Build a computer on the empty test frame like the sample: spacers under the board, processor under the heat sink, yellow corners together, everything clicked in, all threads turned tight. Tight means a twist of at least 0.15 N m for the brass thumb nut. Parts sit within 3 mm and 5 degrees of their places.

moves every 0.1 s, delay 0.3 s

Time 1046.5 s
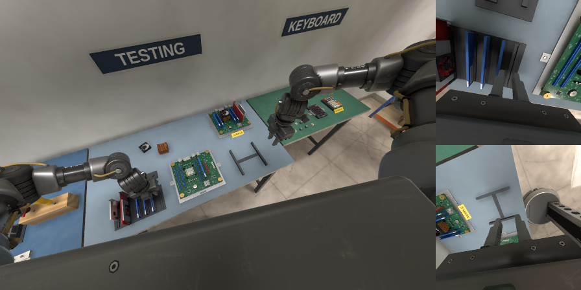C558 R565642345500600500532500405028e618548329 L420691296500600500591500540017e370593275

hold
L500501500
hold
hold
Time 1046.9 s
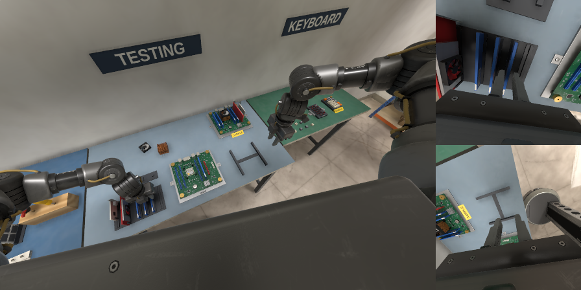C558 R565642345500600500532500405028e618547329 L416694293500600500592500540017e367594271

L501506500
L502512500500501500500
L502514499
L500512499
L499507500
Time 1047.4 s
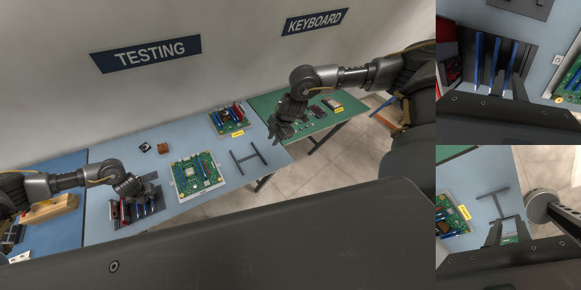C558 R565642345500600500532500405028e618547329 L416696293500600500591500540017e368595270

hold
hold
L501500500500500500482
hold
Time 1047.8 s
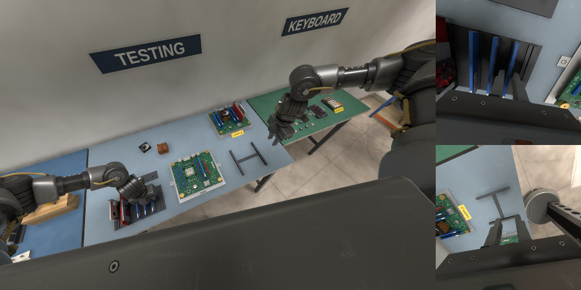C558 R565642345500600500532500405028e618547329 L416700293500600500592500540017e369597270

hold
hold
hold
hold
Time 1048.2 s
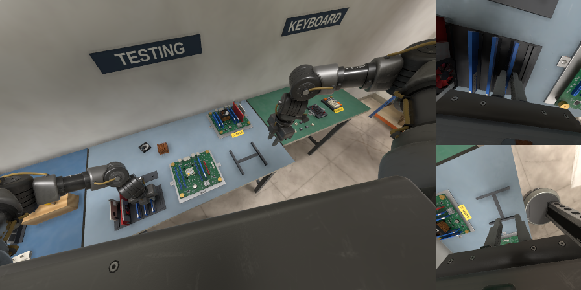C558 R565642345500600500532500405028e618547329 L416700293500600500592500540006e369597270

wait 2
L501493500500500499500
L502487501
L507483505
L513483509
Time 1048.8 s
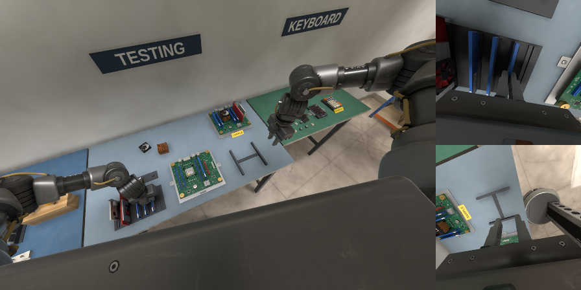C558 R565642345500600500532500405028e618547328 L416699293500600500592500540004e369597270

L523484516
L531486521
L540487528
L546488533e541499541
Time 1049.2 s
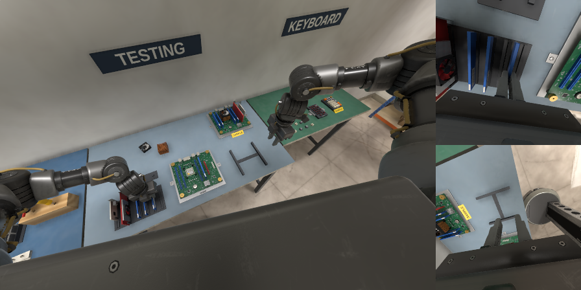C558 R565642345500600500532500405028e618547329 L420693296501600500592499540004e369595273

L551490536e548499542
L553492537e552500538
L554496536e555501533
L552499536
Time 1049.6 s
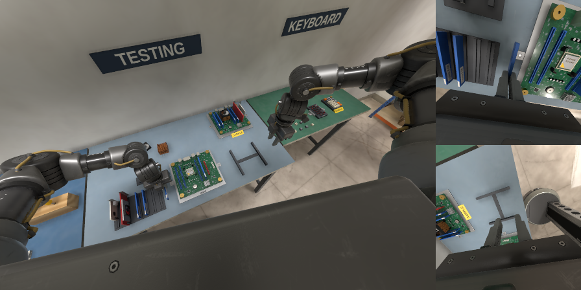C558 R565642345500600500532500405028e618547329 L437688307501600500592499540004e382595286

L548502534
L543503530
L535505524
L527507518
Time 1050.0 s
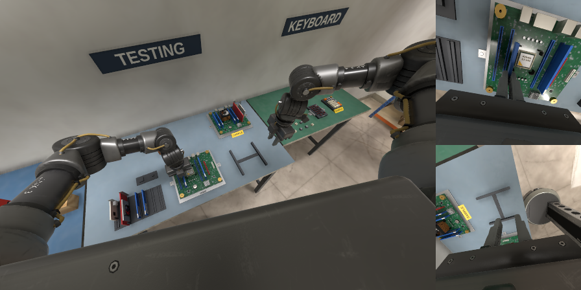C558 R565642345500600500532500405028e618547328 L459687322500600500592500540004e404595300

L517509511
L510509507
L504507504
hold
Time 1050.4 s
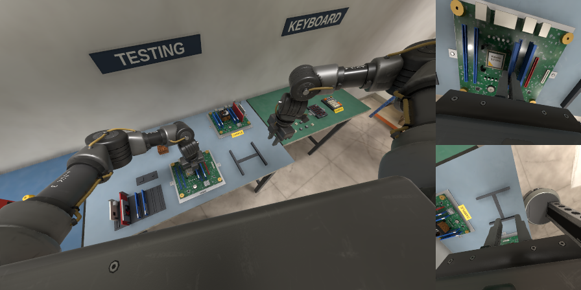C558 R565642345500600500532500405028e617547328 L473690332500600500592500540004e424596306

hold
hold
hold
hold
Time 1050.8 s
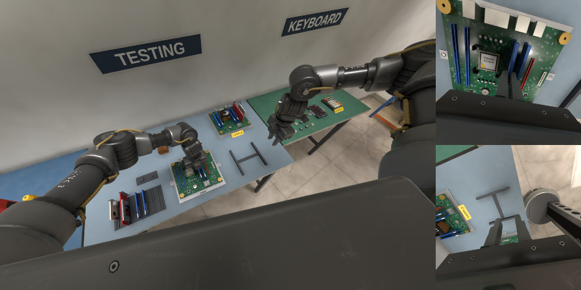C558 R565642345500600500532500405028e618548328 L474692333501600500592499540004e427597306

hold
L499502499
L498505499500500501500
L498506500
L500505500
L500505500
L500505499
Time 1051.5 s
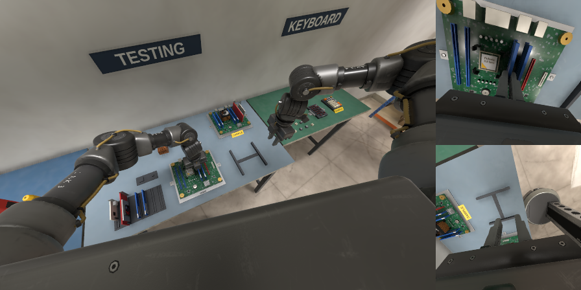C558 R565642345500600500532500405028e618547328 L474693333500600500592500540004e427597306

L500506499
L500507499
L500509499
L500511499
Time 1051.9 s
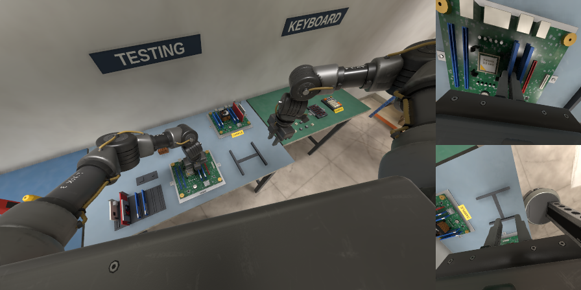C558 R565642345500600500532500405028e618548329 L474695333500600500592500540004e427598305

hold
L499511499
hold
hold
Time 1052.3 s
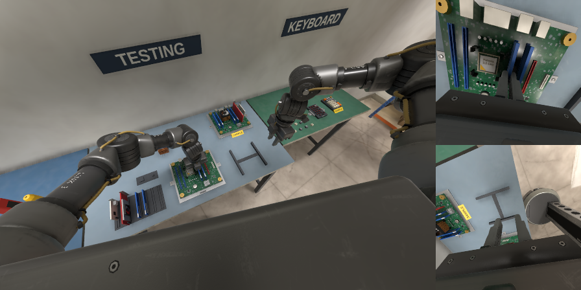C558 R565642345500600500532500405028e618548329 L474695334500600501592500540004e428598306

L499506499499499500500
L499502499499499500510
L499501499499499500508
hold
hold
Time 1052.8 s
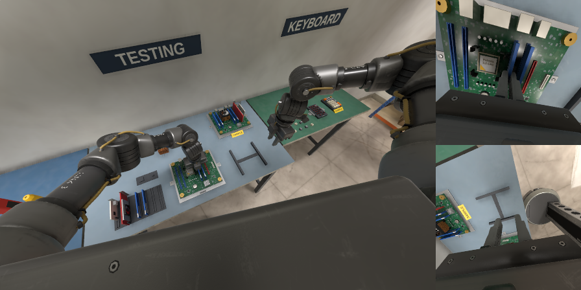C558 R565642345500600500532500405028e618548329 L474695334500600500592500540004e428598306

L499501499499500500500
hold
L500500500
hold
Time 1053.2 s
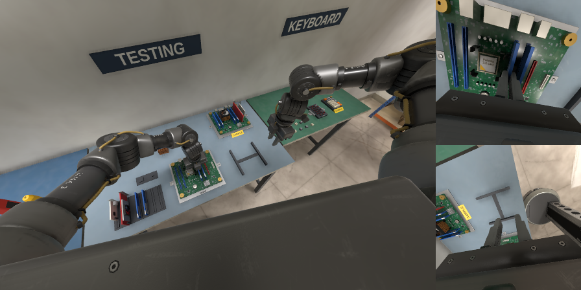C558 R565642345500600500532500405028e618547329 L474695333500600500592500540004e427598305

hold
hold
hold
L500494500
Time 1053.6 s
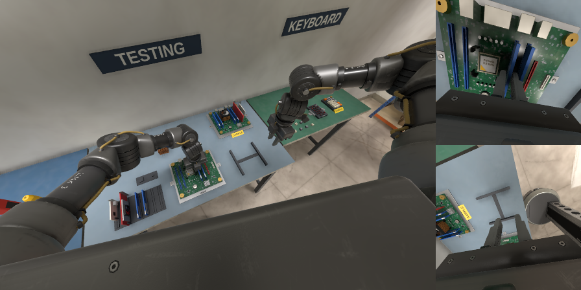C558 R565642345500600500532500405028e618547328 L474695333500600499592500540012e428598305

L499488500501500500500
L496484498
L491484494
L484488490
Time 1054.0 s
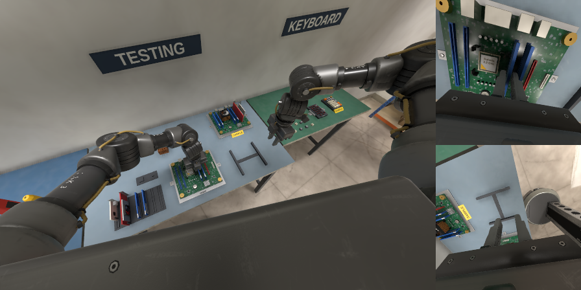C558 R565642345500600500532500405028e618547328 L474693333500600500592500540012e427597306

L478494485
L470500480
L463502475500500500505
L457503471
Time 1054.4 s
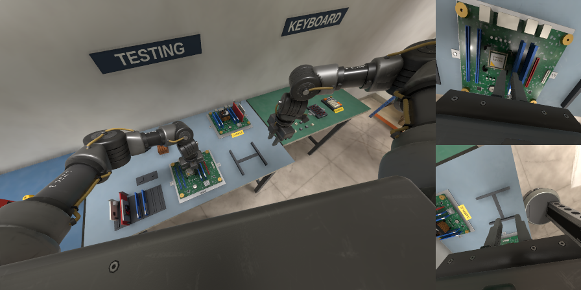C558 R565642345500600500532500405028e618547329 L469688330500600500592500540012e421595306

L452503468
L451503468e450497475
L450503467e450495472
L450502467
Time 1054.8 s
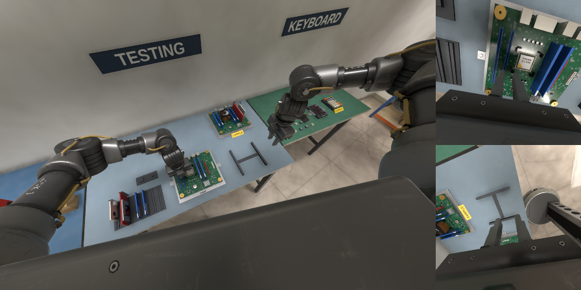C558 R565642345500600500532500405028e618547328 L451689318500600501592500540017e399596297

L450503466
L452503468
L454503470
L460503473
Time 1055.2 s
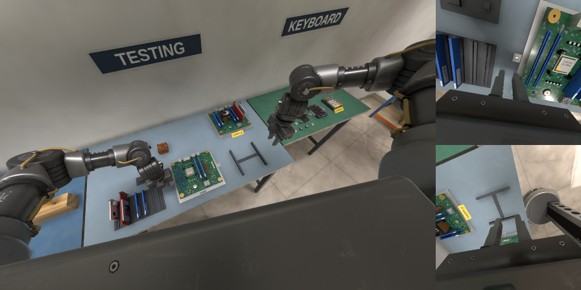C558 R565642345500600500532500405028e618547328 L433690306500600501592500540017e384595288

L466503478
L474504483
L481505487
L488507492
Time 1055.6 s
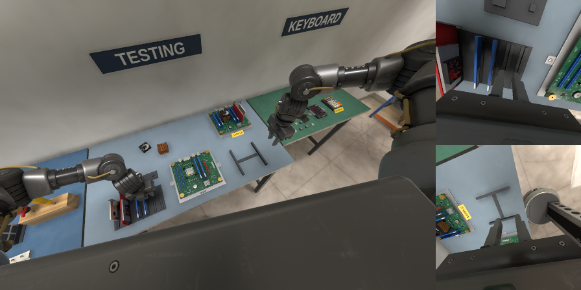C558 R565642345500600500532500405028e618547329 L415691294500600501592500540017e368592273

L493507496
L498506498
L500503500
hold
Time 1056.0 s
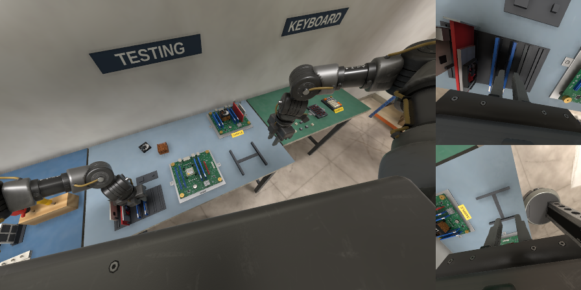C558 R565642345500600500532500405028e618547329 L408694289500600500592500540017e362591264

hold
hold
L501506500
L502512500499501500500
L502514499
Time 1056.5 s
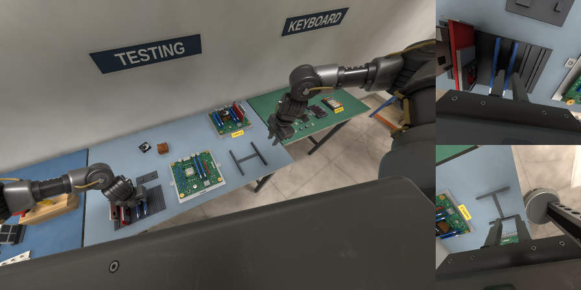C558 R565642345500600500532500405028e618547329 L408694289500600500592500540017e362592264

L501512500
L500507499
hold
L500500500
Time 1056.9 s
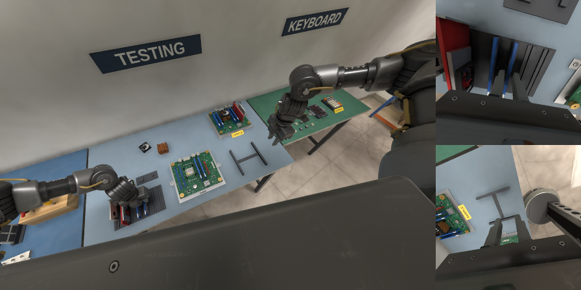C558 R565642345500600500532500405028e618547328 L408699289500600499592500539017e364595264

L500500500500499500482
hold
hold
hold
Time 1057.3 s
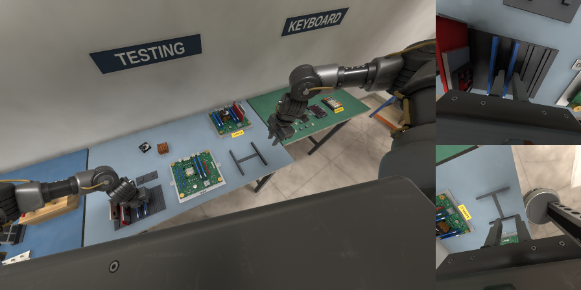C558 R565642345500600500532500405028e618547329 L408700289500600499592500540017e364595264

hold
hold
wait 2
L501494501501500499500e498494502
L503488502
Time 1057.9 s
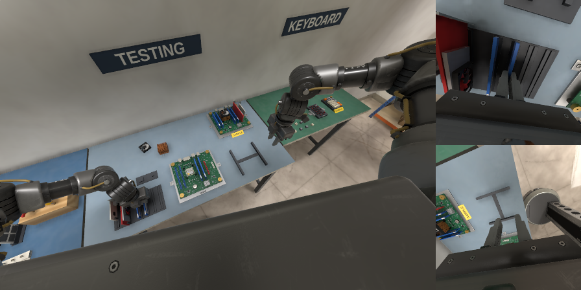C558 R565642345500600500532500405028e618547329 L408700289500600499592501540004e364595264

L508484506
L513485510
L521487517
L529490522
L537491529
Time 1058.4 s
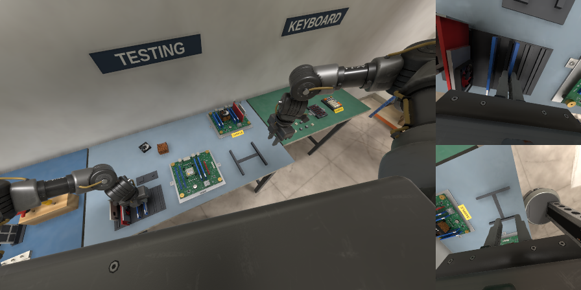C558 R565642345500600500532500405028e618547329 L410696290501600500592499540004e363592265

L544492533
L548492537
L549493538
L547495536500501500500
